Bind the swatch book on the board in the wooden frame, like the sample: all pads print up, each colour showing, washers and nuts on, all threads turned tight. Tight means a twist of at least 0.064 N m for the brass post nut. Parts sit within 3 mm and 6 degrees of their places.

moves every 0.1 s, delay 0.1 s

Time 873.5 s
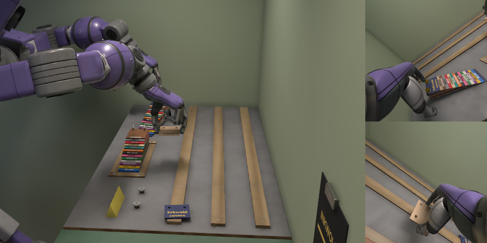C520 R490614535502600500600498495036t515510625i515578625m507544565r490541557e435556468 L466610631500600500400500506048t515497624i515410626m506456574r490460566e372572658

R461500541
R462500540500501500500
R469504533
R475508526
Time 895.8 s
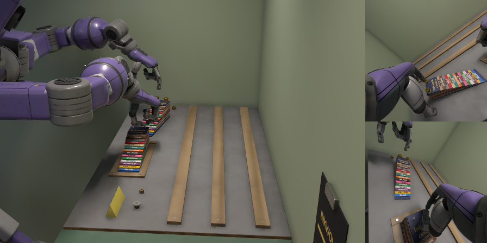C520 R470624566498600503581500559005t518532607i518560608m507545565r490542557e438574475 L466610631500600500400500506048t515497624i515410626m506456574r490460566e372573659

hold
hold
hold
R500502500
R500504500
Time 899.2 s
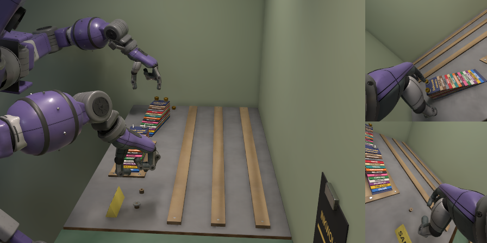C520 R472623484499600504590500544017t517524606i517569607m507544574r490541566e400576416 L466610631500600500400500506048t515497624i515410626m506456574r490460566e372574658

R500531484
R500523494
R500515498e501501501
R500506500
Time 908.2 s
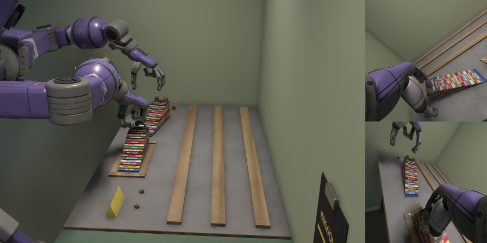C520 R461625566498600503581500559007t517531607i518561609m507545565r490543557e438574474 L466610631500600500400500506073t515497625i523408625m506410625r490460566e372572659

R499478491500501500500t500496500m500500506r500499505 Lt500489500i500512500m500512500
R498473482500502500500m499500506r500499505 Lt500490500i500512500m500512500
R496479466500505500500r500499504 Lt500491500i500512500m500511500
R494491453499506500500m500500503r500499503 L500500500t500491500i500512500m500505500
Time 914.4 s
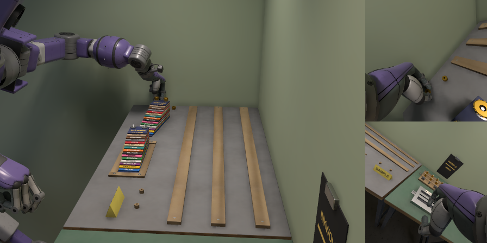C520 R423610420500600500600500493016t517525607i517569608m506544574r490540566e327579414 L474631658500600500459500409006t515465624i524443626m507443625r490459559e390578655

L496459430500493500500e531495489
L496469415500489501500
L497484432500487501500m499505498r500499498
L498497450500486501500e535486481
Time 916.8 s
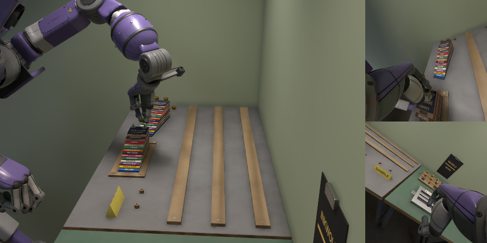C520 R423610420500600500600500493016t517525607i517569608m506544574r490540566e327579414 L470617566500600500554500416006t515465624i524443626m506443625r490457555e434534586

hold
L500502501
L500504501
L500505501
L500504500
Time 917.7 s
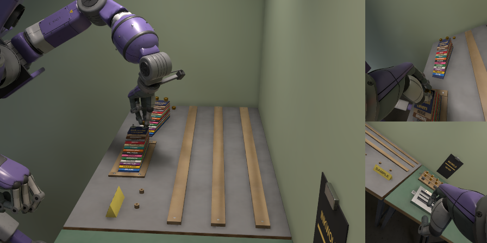C520 R423610420500600500600500493016t517525607i517569608m506544574r490540566e327579414 L470619566500600500554500416006t515465624i524444626m506443625r490457555e435535586

hold
L500501499501500501500
L500502498
L500502499501500501500
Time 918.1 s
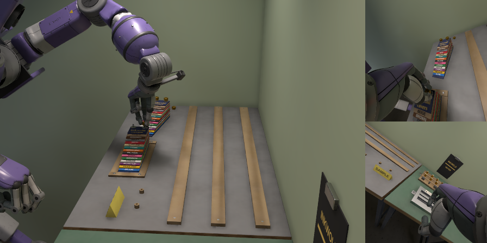C520 R423610420500600500600500493016t517525607i517569608m506544574r490540566e327579414 L469620566500600501554501416006t515465624i524444626m506443625r490457555e435535585

L500502499500501500500
L500501499500507500500
L499501499500516500500e500501508
L499501500500532500500e501506522
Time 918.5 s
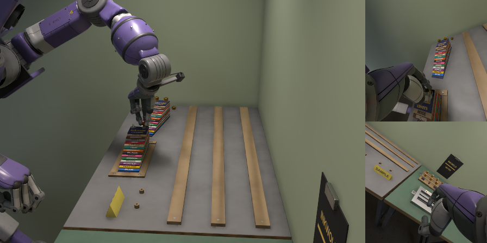C520 R423610420500600500600500493016t517525607i517569608m506544574r490540566e327579414 L469620566499600502548502413006t516464624i525444626m506443625r490457555e435536585

L499501500500545500500e501512536
L499501500500552500500e500515540
L499501500500554500500e497514539
L499501500500554500500e493513541
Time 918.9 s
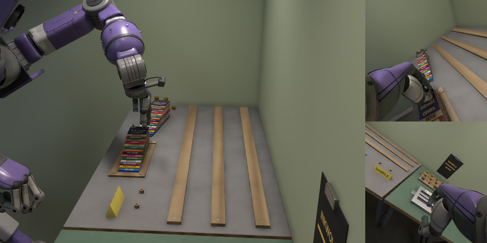C520 R423610420500600500600500493016t517525607i517569608m506544574r490540566e327579414 L469620566500600502486502401006t516465624i525444626m506443625r490457555e435540597

L499501500500553500500e489514545
L499501500499554500500e485522551
L499501500499553500500
L499501500500553500500e474525553
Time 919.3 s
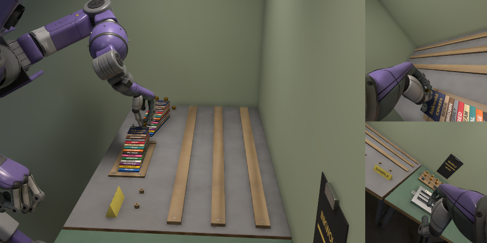C520 R423610420500600500600500493016t517525607i517569608m506544574r490540566e327579414 L469620566501600501421501438006t516465624i525444626m506443625r490457555e431546616

L499500500500554500500
L500501501500553500500
L499501501500553500500e465515537
L499501501500549500500
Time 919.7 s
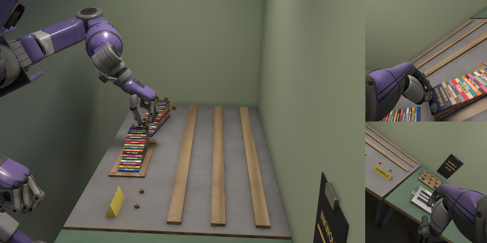C520 R423610420500600500600500493016t517525607i517569608m506544574r490540566e327579414 L469620566501600501401501512006t516465624i525444626m506443625r490457555e419555636

L500501500499545500500
L500501501499543500500
L501500501499540500500
L501500500500538500500e504513500
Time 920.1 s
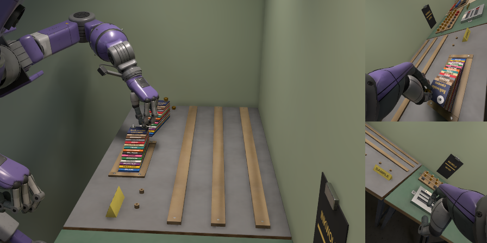C520 R423610420500600500600500493016t517525607i517569608m506544574r490540566e327579414 L469620566501600499429501570006t516465624i525444626m506443625r490457555e410559644

L501501500500541500500i497508497m500504499e511523497
L501501501500544500500
L501501501500548500500
L501501500500551500500
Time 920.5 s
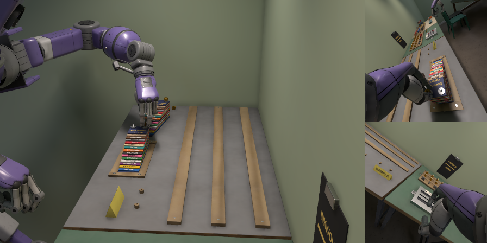C520 R423610420500600500600500493016t517525607i517569608m506544574r490540566e327579414 L469620566500600499481501598006t516465625i523444626m506443625r490457555e413566643

L501501500500553500500
L501500500501553500500
L501501499501555500500e535501458
L501501499501555500500e532495455
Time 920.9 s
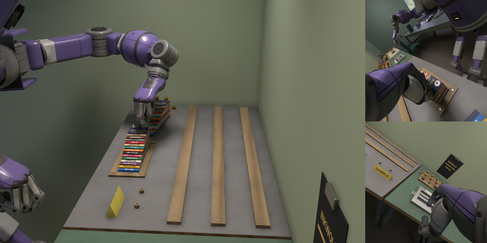C520 R423610420500600500600500493016t517525607i517569608m506544574r490540566e327579414 L469620566500600498554502584006t516465625i523444626m506443625r490457555e426570632

L501500499501554500500t499488496
L501500499502554500500e522494457
L500501498502553499500e518487460
L500500498502554499500e513478463
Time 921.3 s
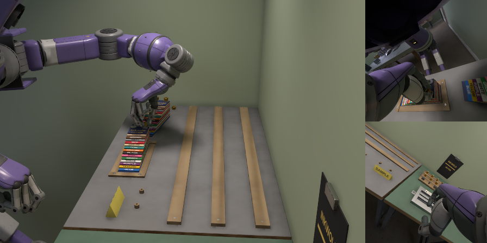C520 R423610420500600500600500493016t517525607i517569608m506544574r490540566e327578414 L469620566498600498598502522006t516465625i523443626m506444625r490457555e438569614

L501500499502553499500e508474467
L501500499502553500500e503477475
L500500499501549500500e501478481
L500500499501541499500
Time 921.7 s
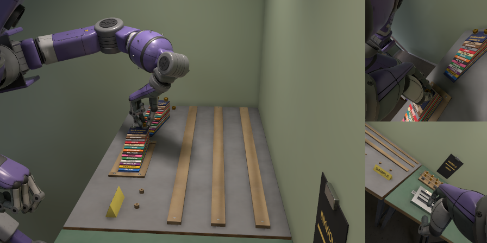C520 R423610420500600500600500493016t517525607i517569608m506544574r490540566e327579414 L469620566498600500586502449006t516465624i523443626m506443625r490457555e441560601

L500500499501529499500
Lt498489496
L500500499501504499500
hold
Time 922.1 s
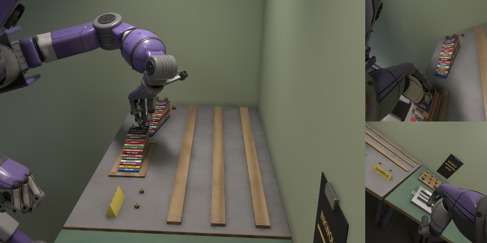C520 R423610420500600500600500493016t517525607i517569608m506544574r490540566e327578414 L469620566498600500564501424006t516464624i523443626m506443626r490457555e441556599

hold
L500500499501493500500t499495498i499504498m500502499e500498497
L501500500501483500500t501500500i500500501m500501500
L501500500501468499500t500501500i500499500m500499500
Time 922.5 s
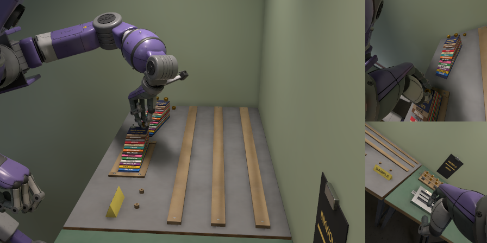C520 R423610420500600500600500493016t517525607i517569608m506544574r490540566e327579414 L469620566498600500569502428007t515465624i523443626m506442626r490457555e441556599

L501500500501455499500t500502500i500499500m500499500e499506508
L501500501501448499500t500502500i499499499m500498499
L500500501501447500500t500503500i499498499m500497499e495504520
L500500501500448500500t500504500i499494499m500495499r500502504
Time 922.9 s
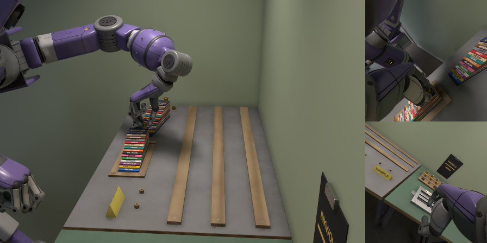C520 R423610420500600500600500493016t517525607i517569608m506544574r490540566e327579414 L470620566499600501599501486012t515467624i524440626m506440626r490457555e441558602

L500499501500448500500r500501505e486499534
L500499502500447500500i501497499r500501505
L500500502500448500500i501500500r500501506e477505544
L499501501500448499500m500501500r500501505
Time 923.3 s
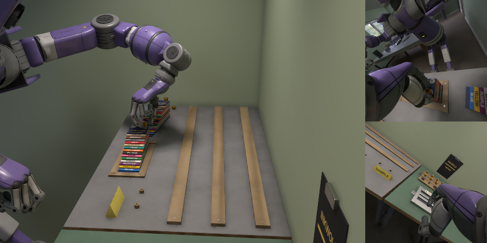C520 R423610420500600500600500493016t517525607i517569608m506544574r490540566e327578414 L470620566499600500581501559020t515470624i523435625m506435625r490458560e436559615

L499500501499448499500m500501500r500501505
L499499501499448499500i500501500e467495538
L498500501500448500500
L498500500500450500500
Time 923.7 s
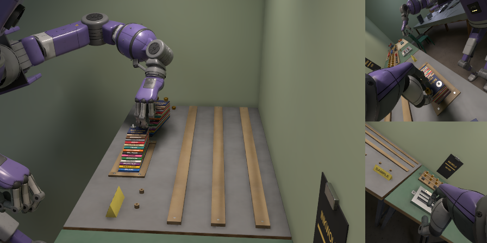C520 R423610420500600500600500493016t517525607i517569608m506544574r490540566e327579414 L470620566499600499517501599019t515470624i524436625m506436625r490460566e423560633

L498500500500454499500
L499499500499458499500e479490513
L499499499499462500500e486497509
L499500499500464500500e492502506
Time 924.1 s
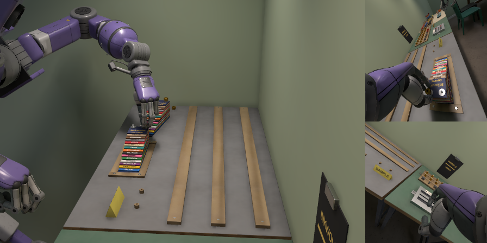C520 R423610420500600500600500493016t517525607i517569608m506544574r490540566e327579414 L469620567501600499454501589019t515470624i524436625m506436625r490460566e412555642

L499501499500463500500e497508504
L500500499500463500500e503514502
L501500500500460500500e510519498
L501499500500454499500
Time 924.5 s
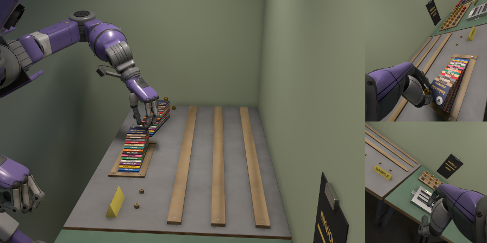C520 R423610420500600500600500493016t517525607i517569608m506544574r490540566e327579414 L469620566500600500415500553019t515470624i524436625m506436625r490460566e410558644

L501500499500449499500
L501499498500448499500
L501500499500448500500e537489458
L501501500501447500500e535485455
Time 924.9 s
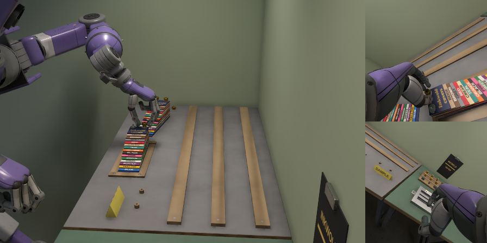C520 R423610420500600500600500493016t517525607i517569608m506544574r490540566e327578414 L469620566502600500402501482019t515470624i524436625m506436625r490460566e421560636

L501500500501446500500
L500500499501448501500e526489453
L500501499501447501500e519477452
L500500499501448501500e513475453
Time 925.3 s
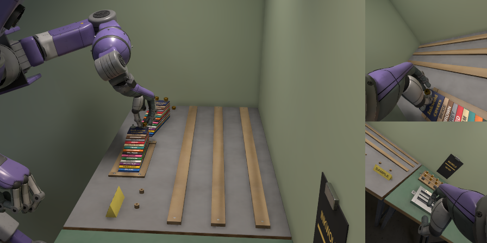C520 R423610420500600500600500493016t517525607i517569608m506544574r490540566e327579414 L469620566501600500435501424019t515470624i524436625m506436625r490460566e434555617

L500499500501447500500e509481459
L501499500501447500500e506487466
L501500500500449500500e502482465
L500501500500456501500e494468457
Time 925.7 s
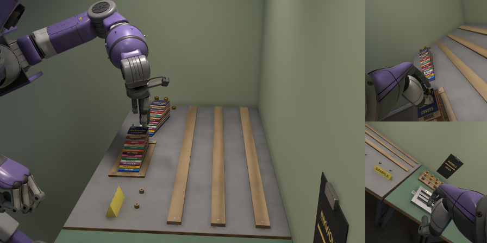C520 R423610420500600500600500493016t517525607i517569608m506544574r490540566e327579414 L469620566500600502515502401019t515470624i524436625m506436625r490460566e438547600

L501499500500465500500e490466455
L501497499500480499500e492479471
L500499500
hold
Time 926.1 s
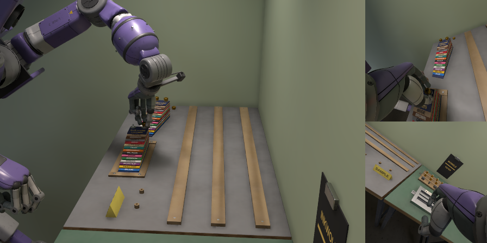C520 R423610420500600500600500493016t517525607i517569608m506544574r490540566e327579414 L470620565500600502554502416019t515470624i524436625m506436625r490460566e435536584

L500501501500500500500
hold
hold
L499500500500501501500t500498500i500503500m500502500
L499500500500502501500t500496500i500505500m500504500
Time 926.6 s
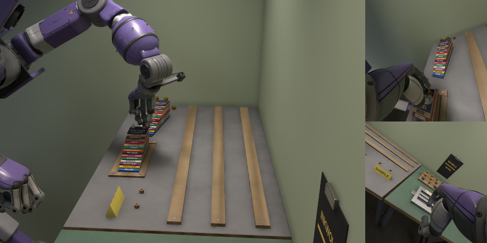C520 R423610420500600500600500493016t517525607i517569608m506544574r490540566e327579414 L470620566500600502555501416019t515470624i524436625m506436625r490460566e435536584

L500500500500503500500i500505500m500504500e501502504
L500500500500505500500t500496500i500505500m500504500e501503506
L499501500500513500500t500497500i500505500m500505500e501503509
L499501499500523500500t500497500i499500500m500502500e501505516
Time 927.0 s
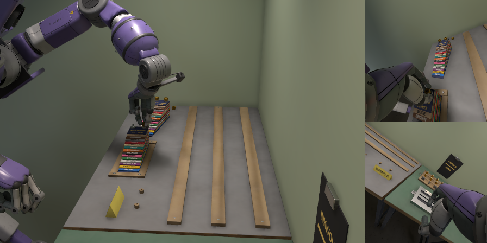C520 R423610420500600500600500493016t517525607i517569608m506544574r490540566e327579414 L469620566499600502551502414011t515466624i524441626m506440625r490460566e436536585

L499500499500537501500t500498499i499502499e501509527
L500500500499549501500t500494498i499504498m500502498r500500498e499510535
L500500500499554500500t500490497i499508498m500504498r500500497e496509538
L499500500500556499500i499507498e493512544
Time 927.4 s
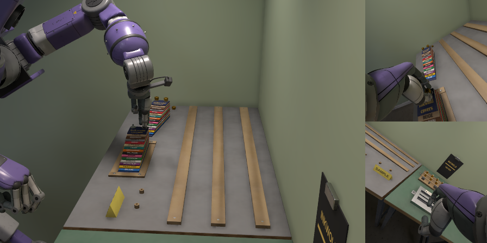C520 R423610420500600500600500493016t517525607i517569608m506544574r490540566e327579414 L469620566499600502503502400008t516465624i524441626m506442625r490460566e436539596

L500500500500556499500t500490497i499507498r500500497e490516547
L500500500499554500500m500504498r500500497e485518550
L500500500499555500500e479524556
L500500500500556500500t501491497r500500497
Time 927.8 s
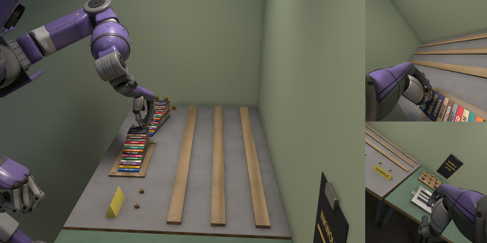C520 R423610420500600500600500493016t517525607i517569608m506544574r490540566e327579414 L469620566500600501429501429006t515464624i524442626m506442625r490460562e431545615

L500500500500555500500
L500500500500555500500r500499497e464523548
L500500500499552500500
L500500500499549500500
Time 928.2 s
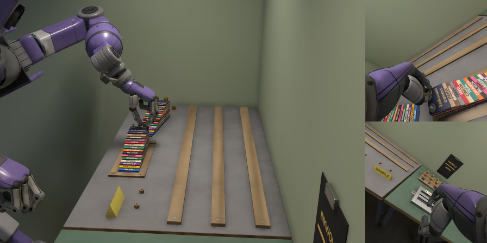C520 R423610420500600500600500493016t517525607i517569608m506544574r490540566e327579414 L469620566501600501400501503006t515464624i524443626m506442625r490459559e418555636

L500500500500546500500t502491497i498506498r500499498
L500500500500543499500
L500500500499540500500
L501500500499540500500
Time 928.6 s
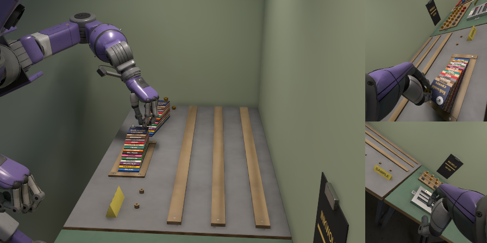C520 R423610420500600500600500493016t517525607i517569608m506544574r490540566e327579414 L469621566501600500424500565007t515465624i524443625m506442624r490458556e410561644

L501499500500541500500e510514496
L501499500500543500500
L500500500500549500500
L500500499500554500500
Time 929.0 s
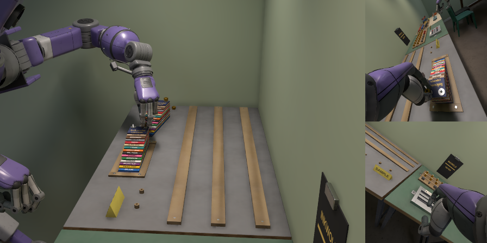C520 R423610420500600500600500493016t517525607i517569608m506544574r490540566e327579414 L469620566500600499473501596007t516465624i524443626m506443624r490458556e414566643

L500500499499556500500
L500500499500556500500
L500499499500557500500e535503457
L500499499501556500500e532496454
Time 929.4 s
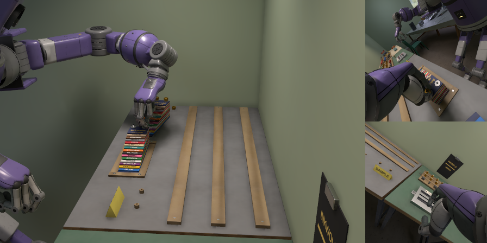C520 R423610420500600500600500493016t517525607i517569608m506544574r490540566e327579414 L469621566499600498550502587007t516465624i524443626m506443624r490458556e427570630

L500499499501557500500e526492454
L500499499501556499500t501490497m500502500r500499500
L500500499501555499500e516484461
Re500502500 L500500499501556499500e510473464
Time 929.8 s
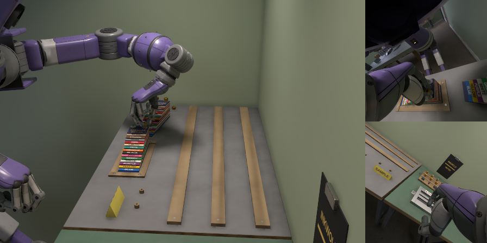C520 R423610420500600500600500493016t517525607i517569608m506544574r490540566e327578414 L469620566498600498597502523007t516465624i524443626m506443624r490458556e439569612

L500499499502555499500e506473470
L500499499501552499500e502481481
L500500499501546499500e500480485
L500499500501535499500t499491497i499508497m500503498
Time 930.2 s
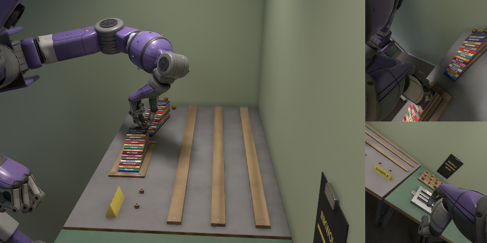C520 R423610420500600500600500493016t517525607i517569608m506544574r490540566e327579414 L469620566498600500585502447007t517464624i524442626m506443625r490457556e441560601

L500499500501519499500
L501500500501506499500
hold
hold
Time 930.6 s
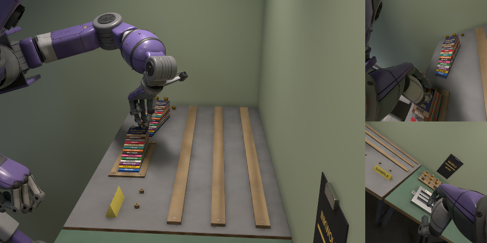C520 R423610420500600500600500493016t517525607i517569608m506544574r490540566e327579414 L469621566498600501564502423006t516464624i525442626m506442625r490457556e441556599

L501499500501493499500t500494498i498505498m500502499e499498500
L501499501500483499500t500499500i500501500m500501500
L501499501500468499500t500501500i500499500m500499500e500502503
L500500501501455499500t501502500i500499500m500499500
